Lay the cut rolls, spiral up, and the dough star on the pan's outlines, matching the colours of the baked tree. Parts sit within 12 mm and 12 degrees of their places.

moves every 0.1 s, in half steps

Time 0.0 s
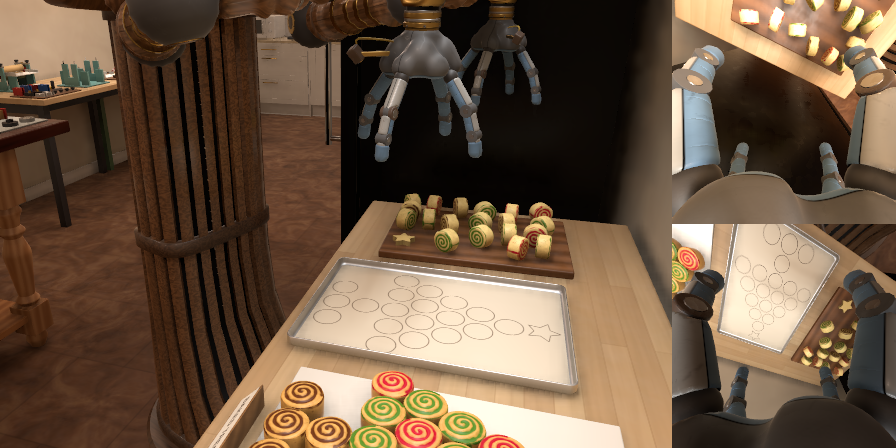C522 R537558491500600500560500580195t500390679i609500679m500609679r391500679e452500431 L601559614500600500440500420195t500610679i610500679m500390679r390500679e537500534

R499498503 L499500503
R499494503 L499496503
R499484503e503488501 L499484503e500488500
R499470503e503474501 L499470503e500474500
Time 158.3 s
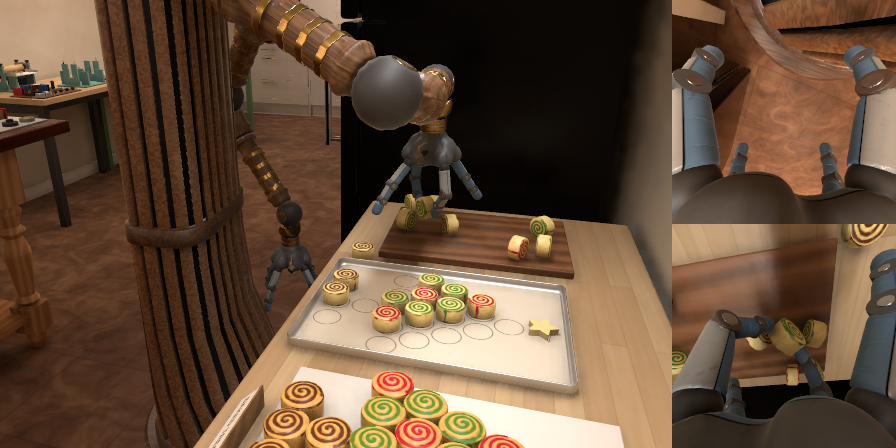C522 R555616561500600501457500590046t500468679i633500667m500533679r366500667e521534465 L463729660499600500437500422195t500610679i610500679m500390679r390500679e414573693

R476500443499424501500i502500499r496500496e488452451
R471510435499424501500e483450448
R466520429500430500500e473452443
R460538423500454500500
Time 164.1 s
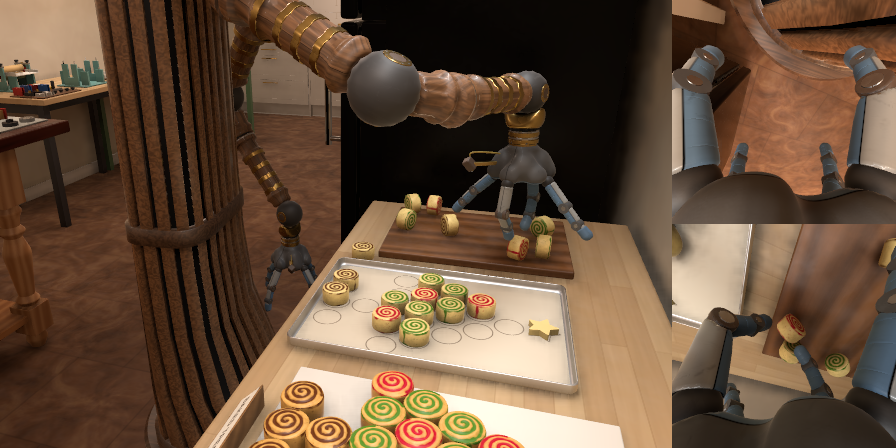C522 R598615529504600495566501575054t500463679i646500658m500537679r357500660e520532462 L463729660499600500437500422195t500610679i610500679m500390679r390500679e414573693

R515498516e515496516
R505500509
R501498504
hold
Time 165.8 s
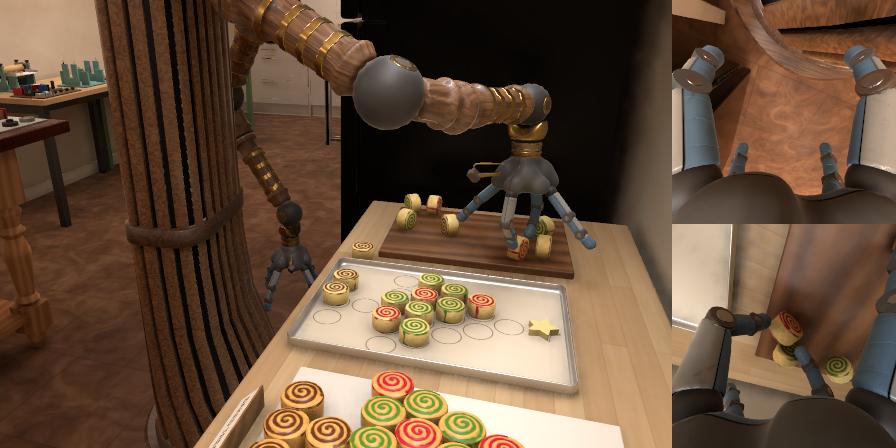C522 R601623531505600495566501575058t500461679i646500658m500539679r357500660e521535466 L463729660499600500437500422195t500610679i610500679m500390679r390500679e414573693

R499524499
R499514499
R497508500
hold
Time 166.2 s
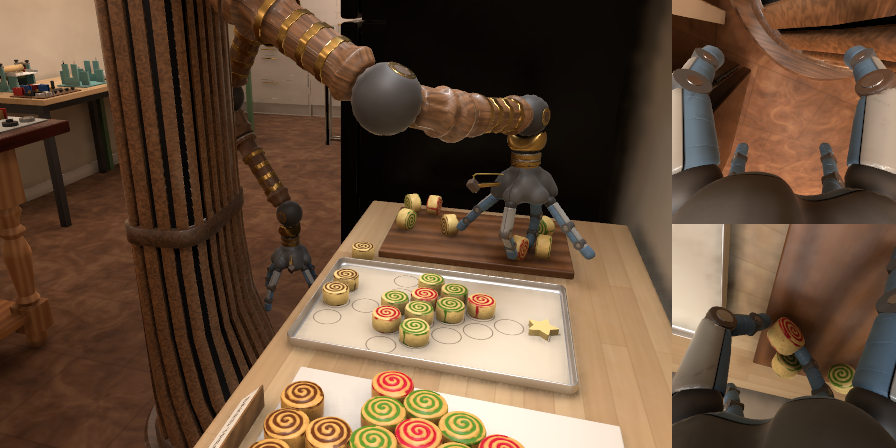C522 R602627531505600495566501575058t500461679i646500658m500539679r357500660e520537467 L463729660499600500437500422195t500610679i610500679m500390679r390500679e414573693

hold
hold
Rt500505500m500494500r497500497
hold
Rt500505500m500494500
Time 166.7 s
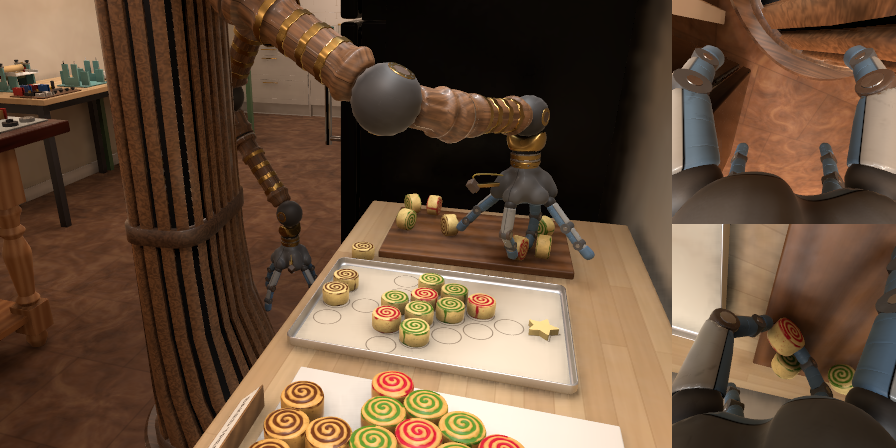C522 R601627531505600495566500575050t500465679i646500658m500535679r358500661e520537467 L463729660499600500437500422195t500610679i610500679m500390679r390500679e414573693

Rt500505500m500494500
Rt500502499i499500501m500496498r497500497
Rt500503498i495500505m500494497r500500499
R499496499i493500506r501500501
R497488500t500505498i492500506m500494498r502500501e504490496
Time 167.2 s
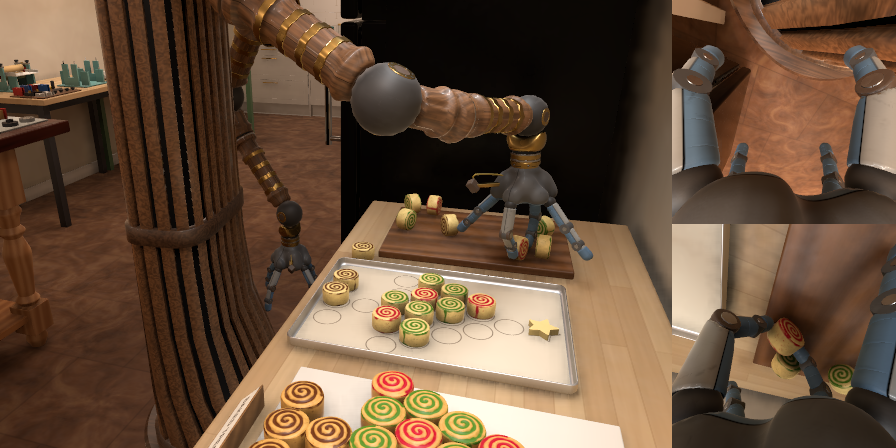C522 R602627531505600495566500575047t500466679i642500661m500533679r361500664e520537467 L463729660499600500437500422195t500610679i610500679m500390679r390500679e414573693

R499478501t500505499i495500504
R497474500i495500504r501500500
R497480500i495500504r505500504
R497490500i496500503m500494498r506500505
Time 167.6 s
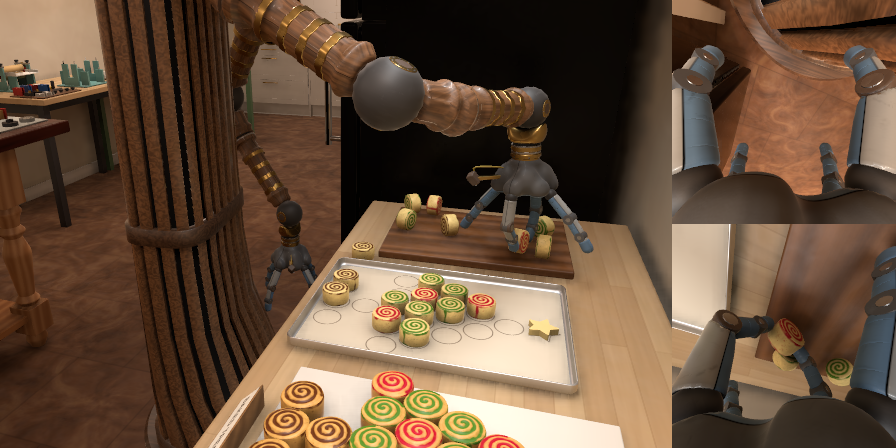C522 R601623531505600495566500575046t500467679i634500667m500532679r363500665e521535466 L463729660499600500437500422195t500610679i610500679m500390679r390500679e414573693

hold
Rr502500501
hold
R499494501501494499500
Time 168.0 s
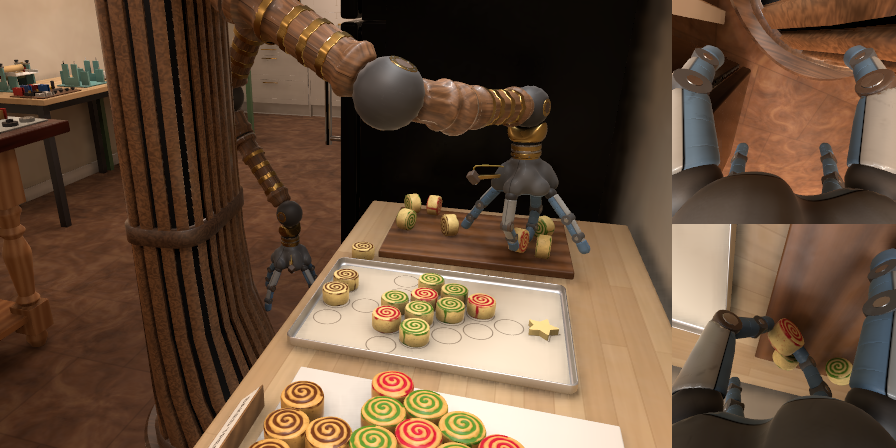C522 R601623531505600495566500575045t500467679i633500668m500532679r367500668e521535466 L463729660499600500437500422195t500610679i610500679m500390679r390500679e414573693

R499486501501484499500t500503499m500495499r501500500
R496484501500468500500i501500499m500496499r501500500
R493488504500446500500r499500500e506476489
R490492507500430500500r498500499e506470486
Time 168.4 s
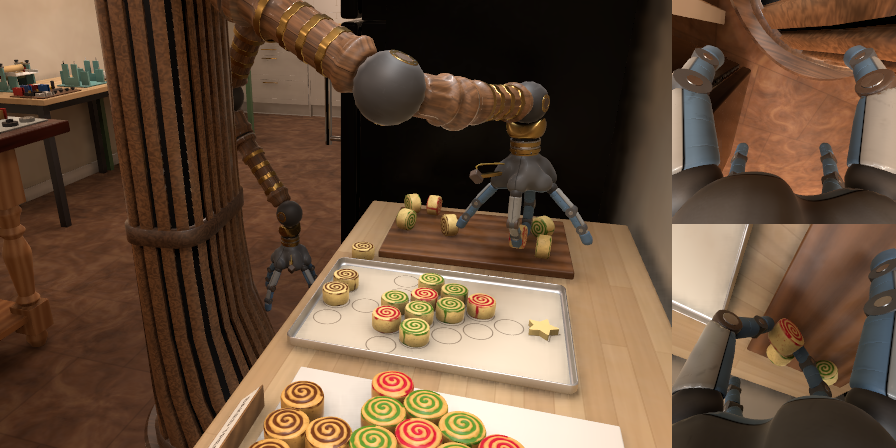C522 R601621531507600497545500589045t500467679i634500667m500532679r368500668e521531464 L463729660499600500437500422195t500610679i610500679m500390679r390500679e414573693

R491494508500424500500r498500499
R493496507500424500500
R491498505500424500500
R490498507500424500500e505474490
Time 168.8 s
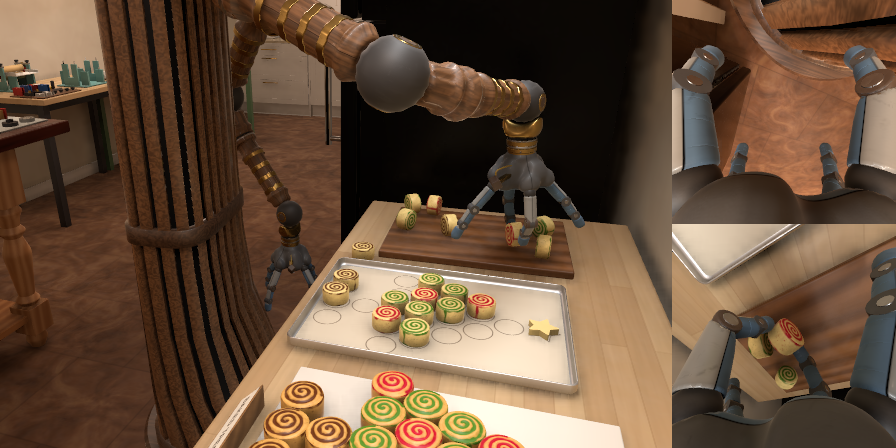C522 R599620533507600501487500599045t500467679i634500667m500532679r366500667e522526461 L463729660499600500437500422195t500610679i610500679m500390679r390500679e414573693

R491498505501422499500e506474492
R491498502501422501500e507478496
R490498501501424501500e504482496
R489500499501424499500e503484495
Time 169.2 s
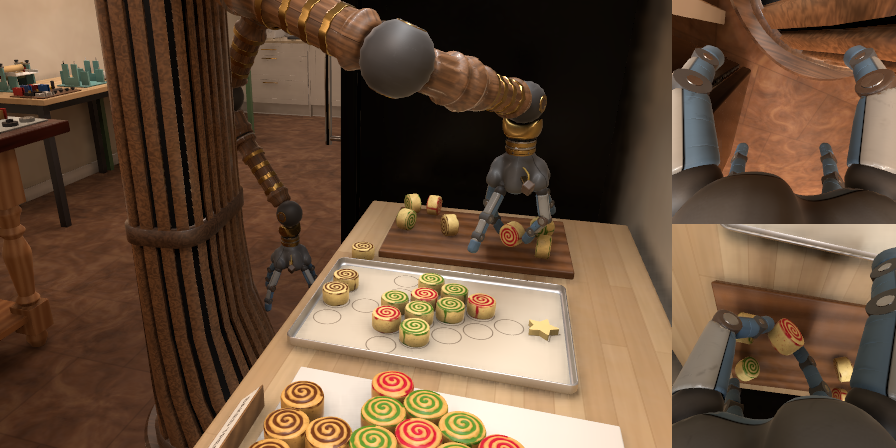C522 R598620534505600505433499574045t500467679i634500667m500532679r366500667e523521460 L463729660499600500437500422195t500610679i610500679m500390679r390500679e414573693

R489504494501422499500i501500499r499500499e504484496
R484510474500434500500
R476522443500454500500
R474526426500474500500
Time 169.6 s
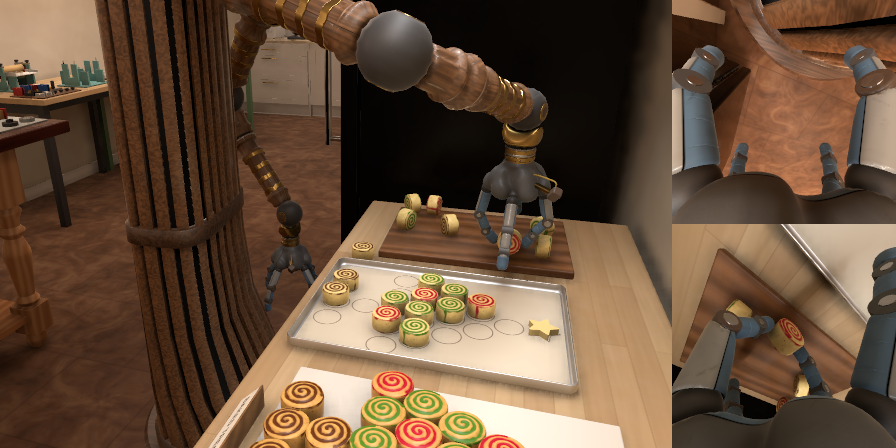C522 R594623528502600507406500533045t500467679i635500666m500532679r365500666e521519455 L463729660499600500437500422195t500610679i610500679m500390679r390500679e414573693

R474524426
R477520435
R482518444500500500500e470502473
R483510448e473494473
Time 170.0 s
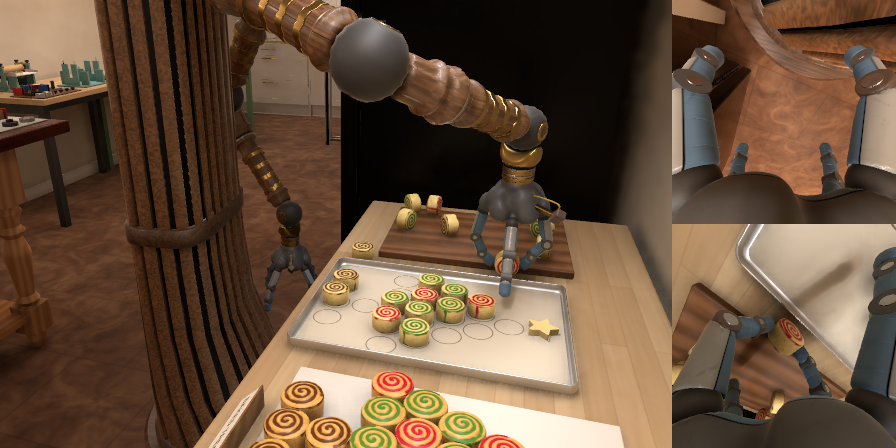C522 R590629513502600508404500529045t500467679i635500666m500532679r365500666e512520448 L463729660499600500437500422195t500610679i610500679m500390679r390500679e414573693

R482494444e470490470
R478472442499504501500e465480464
R476448443499514501500e464466460
R471444443499534501500e457468458
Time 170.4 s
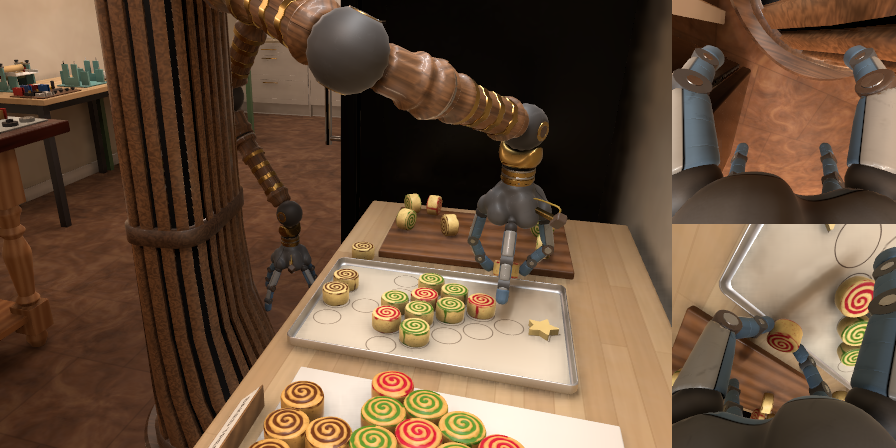C522 R585623500502600507406500534045t500467679i635500666m500532679r365500666e504515439 L463729660499600500437500422195t500610679i610500679m500390679r390500679e414573693

R459464443496560504500e450486462
R455484441494576505500e451498469
R455496444494582505500e452506473
R454500442495582507500e452510476
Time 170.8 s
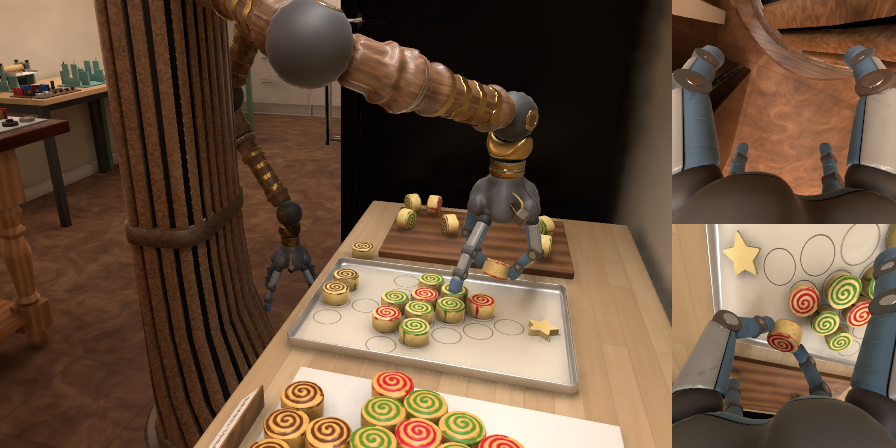C522 R576618487502600503437499577045t500467679i635500666m500532679r365500666e492514431 L463729660499600500437500422195t500610679i610500679m500390679r390500679e414573693

R454500442495582507500
R454498442497582508500
R454498442498582510500
R454500442500582508500e446514484
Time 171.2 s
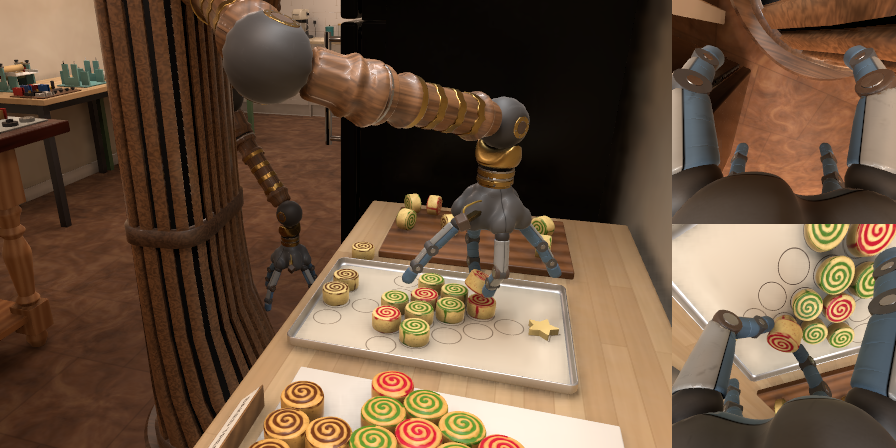C522 R566618474497600501496499600045t500467679i635500666m500532679r365500666e480518427 L463729660499600500437500422195t500610679i610500679m500390679r390500679e414573693

R454502442500582508500e444514486
R455508444501580507500e441520488
R458516447503578506500
R464528457503562506500
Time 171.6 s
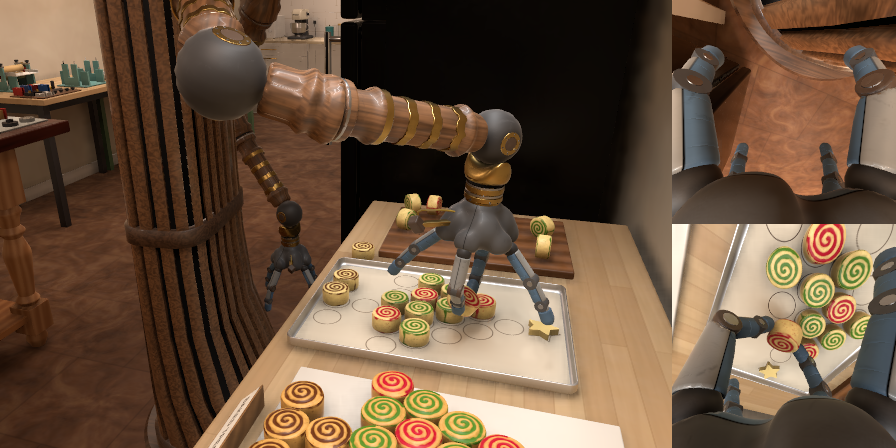C522 R556621461494600505556499583045t500467679i635500666m500532679r365500666e465523424 L463729660499600500437500422195t500610679i610500679m500390679r390500679e414573693

R477544475501536504500
R488548492500516503500
R488540508
R488526511
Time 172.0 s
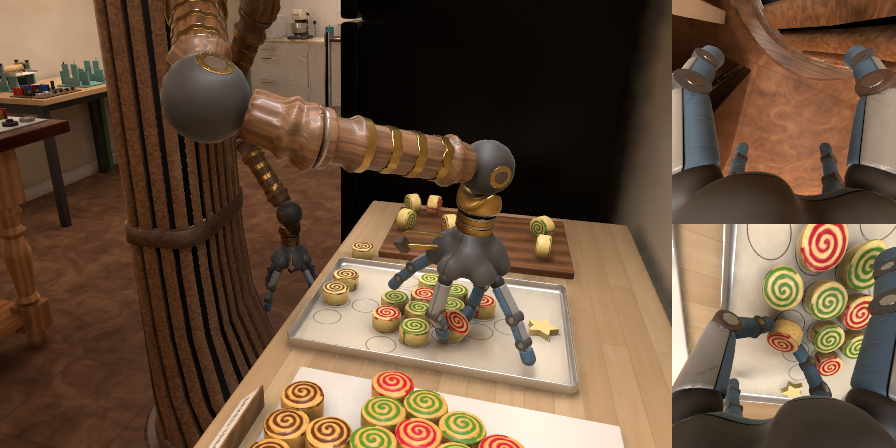C522 R552631458492599508570500572045t500467679i635500666m500532679r365500666e462530426 L463729660499600500437500422195t500610679i610500679m500390679r390500679e414573693

R489514512499500499500
R491506508
hold
hold
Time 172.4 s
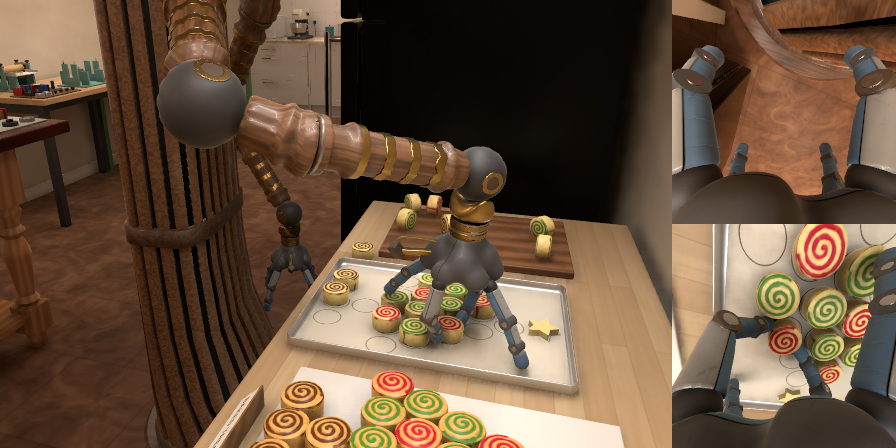C522 R551633459493599507570500571045t500467679i635500666m500532679r365500666e460531426 L463729660499600500437500422195t500610679i610500679m500390679r390500679e414573693

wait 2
Rt500502499m500497499
R499496501t500501500m500499500
Rt500499500m500501500
R500492503t500499500m500501500e503492497
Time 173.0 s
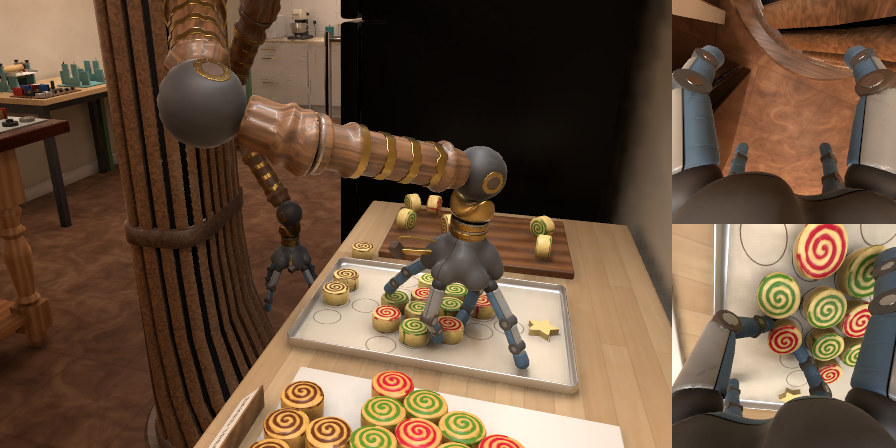C522 R551633459493599507570500571047t500466679i635500666m500533680r365500666e460531426 L463729660499600500437500422195t500610679i610500679m500390679r390500679e414573693

R500476503t500498500m500502500e502484493
R501458507500498500500t500497500m500503500e502478490
R513436526500492500500t500496500m500504500e516470491
R531424547499484499500t500498499i504500497m500504499r496500497e541464495
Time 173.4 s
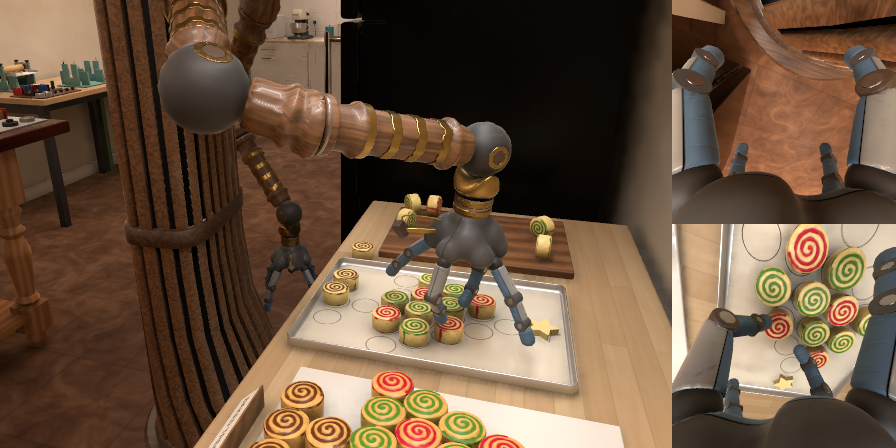C522 R553622462493600507567499574054t500463679i635500666m500536680r365500666e462526424 L463729660499600500437500422195t500610679i610500679m500390679r390500679e414573693

R550440574499476499500i507500495m500502499r493500495e572474508
R564464593499470499500i508500494r492500494e594488524
R571484600499466499500i507500495r493500495e601496535
R570496602499466499500e602500542
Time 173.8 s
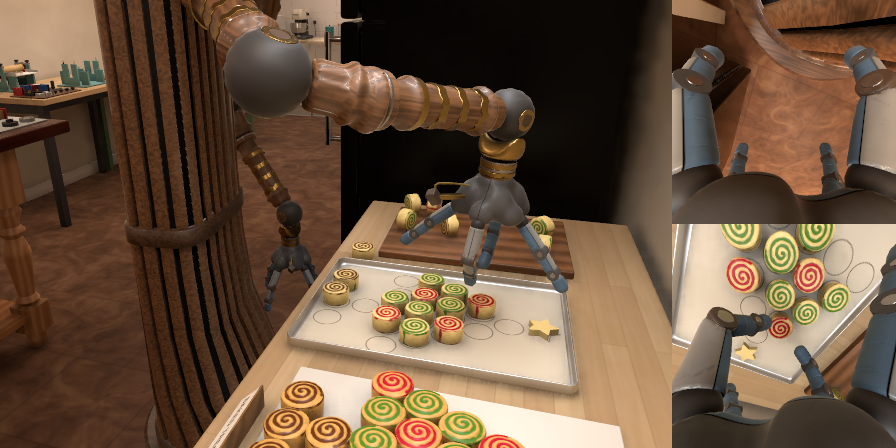C522 R568615482493600504547500588055t500463678i645500659m500537679r355500659e481522429 L463729660499600500437500422195t500610679i610500679m500390679r390500679e414573693

R568498603499466496500i502500498r498500498e601500549
R567496601499466496500i501500499r499500499e593500553
R567496599499466496500i503500497r497500497e596498562
R568500600499466496500e591496566
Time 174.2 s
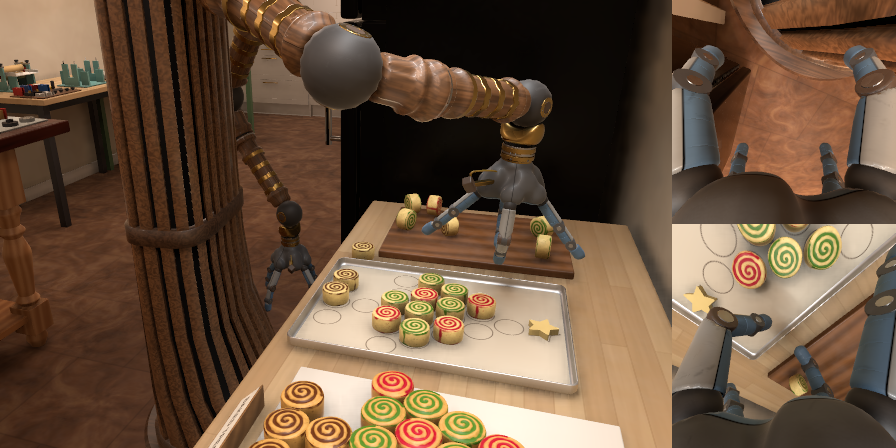C522 R583615504494600501522500597055t500463678i643500660m500537679r357500660e503522441 L463729660499600500437500422195t500610679i610500679m500390679r390500679e414573693

R568498600500466494500e587500573
R568498600502466496500e582498577
R568498600502466496500e579496582
R567498599500468494500e573496588
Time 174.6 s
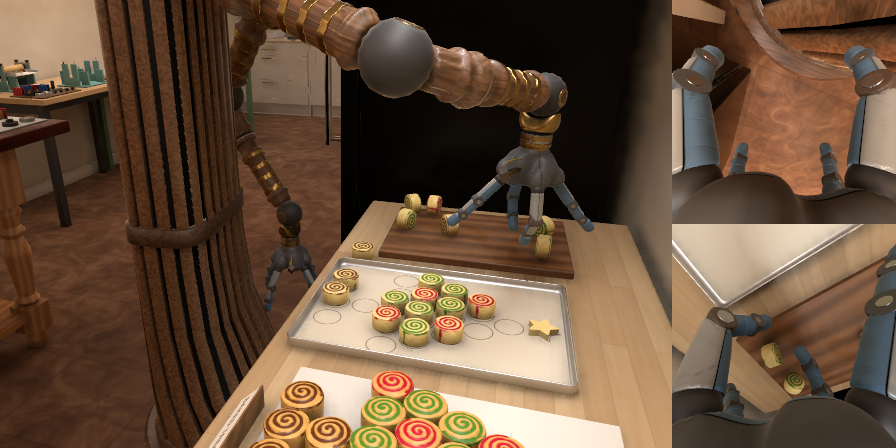C522 R599615527495600500496499600055t500463678i643500660m500537679r356500660e523521459 L463729660499600500437500422195t500610679i610500679m500390679r390500679e414574693

R568498597500468494500e570492593
R568498597500466494500
R564496593500468494500
R559496584500472494500
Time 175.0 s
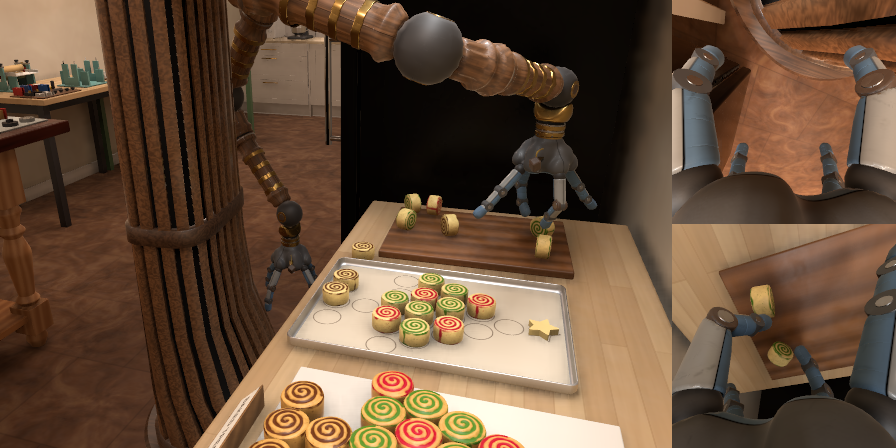C522 R615615548497600500471500596055t500463678i643500660m500538679r356500660e537520481 L463729660499600500437500422195t500610679i610500679m500390679r390500679e414573693

R550498568502476496500
R540498553502480496500e526494568
R529498538502486496500e518492551
R520498528502490496500
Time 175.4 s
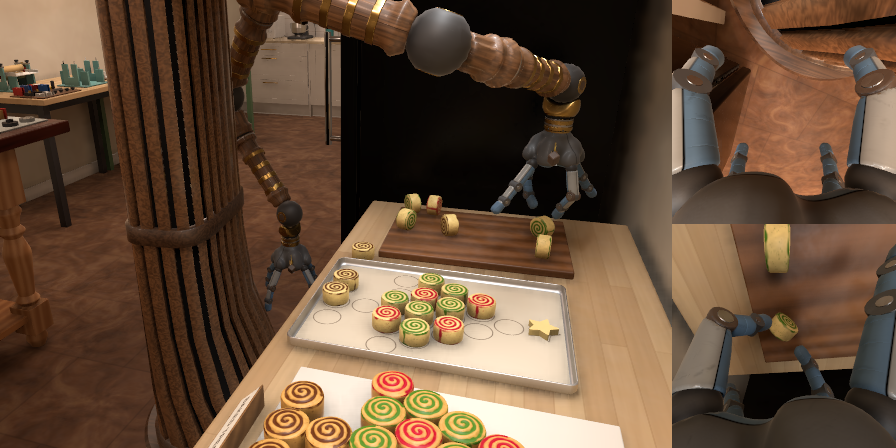C522 R623615560499600500458499591055t500463678i643500660m500538679r356500660e544518497 L463729660499600500437500422195t500610679i610500679m500390679r390500679e414573693

R512498516500494497500
R507498507500496497500
hold
R497498500
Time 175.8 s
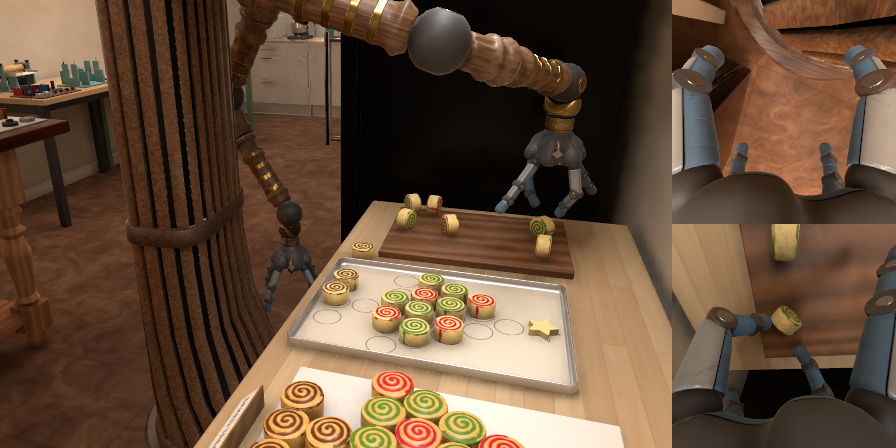C522 R625615562500600500455500589055t500463678i643500660m500538679r356500660e545519500 L463729660499600500437500422195t500610679i610500679m500390679r390500679e414573693

hold
hold
R497512497500498500500t500498500m500501500
R496528496
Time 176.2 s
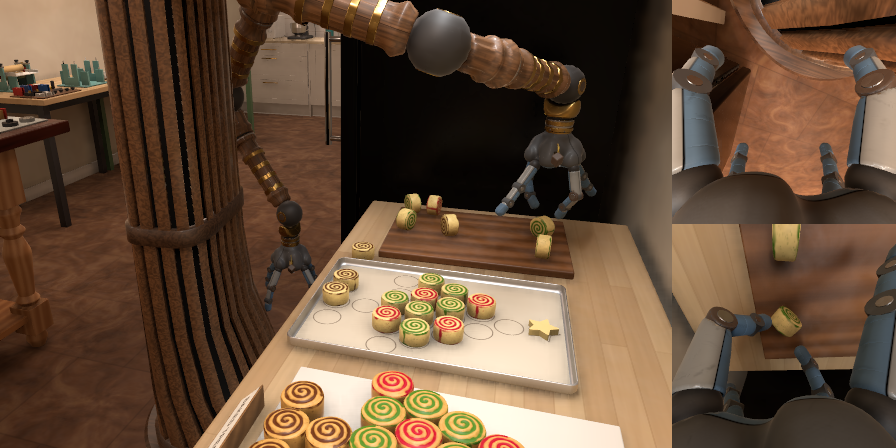C522 R625617562500600500454500589056t500462678i643500660m500538679r356500660e544519500 L463729660499600500437500422195t500610679i610500679m500390679r390500679e414573693

R497540497
R497542497
R496536498
R497524497499498499500
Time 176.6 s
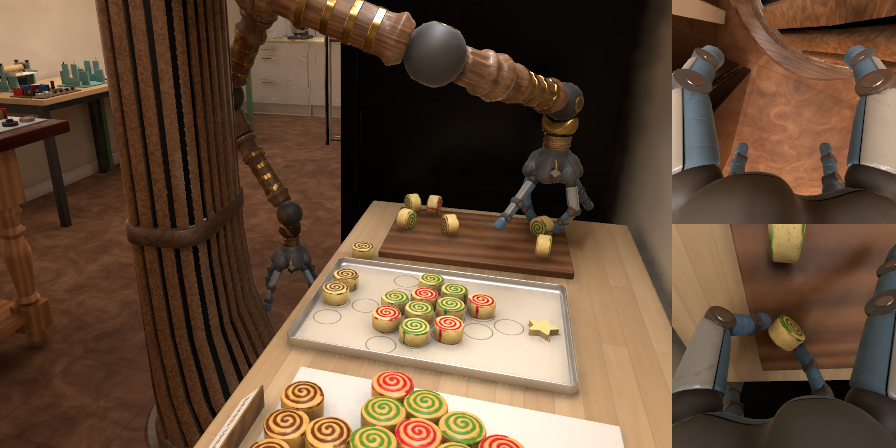C522 R625626561500600500454500589058t500461678i643500660m500538679r356500660e543524503 L463729660499600500437500422195t500610679i610500679m500390679r390500679e414573693

R499514499
R497506500
hold
hold
hold
